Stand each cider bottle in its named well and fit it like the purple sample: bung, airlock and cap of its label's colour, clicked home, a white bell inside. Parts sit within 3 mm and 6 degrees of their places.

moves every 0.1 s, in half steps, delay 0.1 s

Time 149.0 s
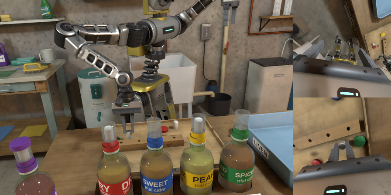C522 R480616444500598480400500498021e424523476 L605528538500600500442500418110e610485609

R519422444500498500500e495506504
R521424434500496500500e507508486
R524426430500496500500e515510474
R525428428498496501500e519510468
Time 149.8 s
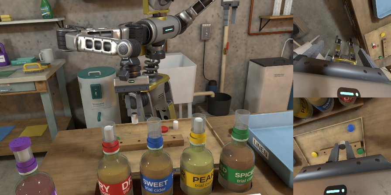C522 R490583415501598481400500493021e428526468 L605528538500600500442500418110e610485609

R525434423498498501500
R525436422498496501500
R526436421498496501500
R528438418498496501500
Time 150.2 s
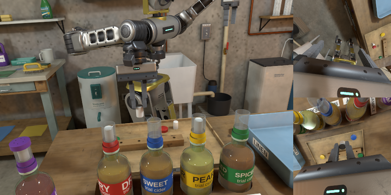C522 R495568398502598481400500490021e439528457 L605528538500600500442500418110e610485609

R527440416
R525444417498498501500
R524454424498498501500
R521466434
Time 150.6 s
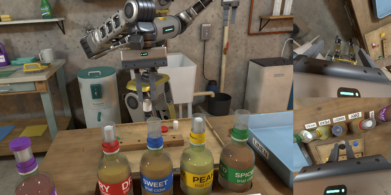C522 R502556380503598481401500488021e458529446 L605528538500600500442500418110e610485609

R513486451
R509504466
R503512481
R499514494
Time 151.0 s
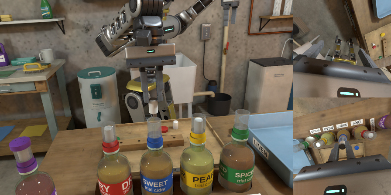C522 R505554371502598481401500488021e473527441 L605528538500600500442500418110e610485609

R499510498
hold
hold
R500512500
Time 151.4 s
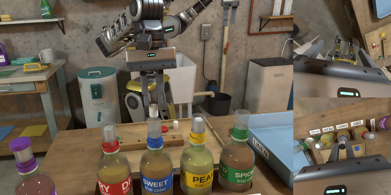C522 R505555371502598480401500488021e473527441 L605528538500600500442500418110e610485609

R499524498
R499534498
R500540500
R500530500
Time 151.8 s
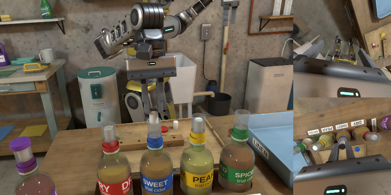C522 R505561371502598480401500488021e471529442 L605528538500600500442500418110e610485609

R500518500502500499500
R500508500
R500504500
hold
